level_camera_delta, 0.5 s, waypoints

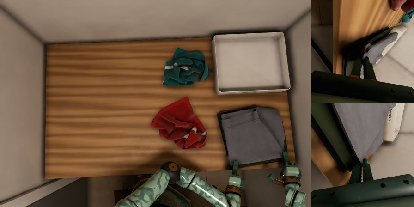R 599 1168 -78, 15 58 80, -12 -79 60, 6. L 371 1173 -121, 28 54 79, -13 -80 59, 8. Base. Camera 2025, 0 99 14, 100 0 0

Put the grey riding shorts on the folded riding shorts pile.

R500497503500500500527 L499500502499500500515 B500500500
